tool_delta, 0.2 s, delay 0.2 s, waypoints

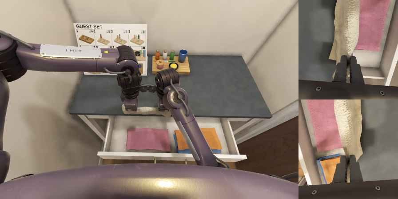R 62 569 314, 0 100 0, 2 0 100, 5. L -71 570 317, 0 100 0, -3 0 -100, 6. Base. Head 0 57. Camera 1489, 0 84 54, 100 0 0

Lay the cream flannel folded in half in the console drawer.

R498455517501500504501 L502545517501500504501 B500501500 E503499
